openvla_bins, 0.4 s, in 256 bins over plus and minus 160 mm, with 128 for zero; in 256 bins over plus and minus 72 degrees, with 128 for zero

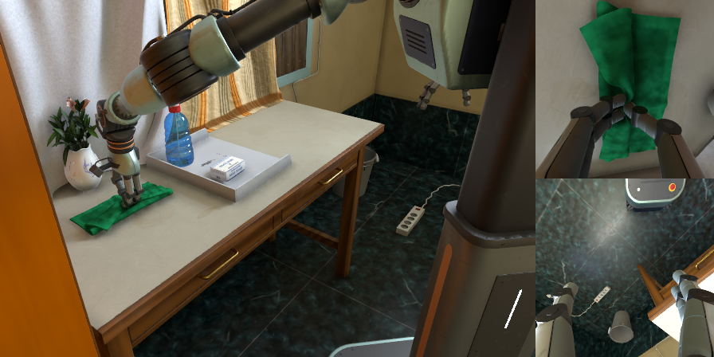R 553 -237 1278, 0 87 49, -99 7 -12, 126, tips 0 -75 146, 12 74 147, -12 74 147. L -353 50 1029, -10 82 56, -77 -42 48, 0, tips 0 7 146, 12 -6 148, -12 -7 148. Camera 588, 0 -87 -50

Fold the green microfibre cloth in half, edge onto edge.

128 128 128 128 128 128 255 128 128 128 128 128 128 128 128 128 126 130 131 128 128 129 0 128 131 129 128 125 129 128 126 129
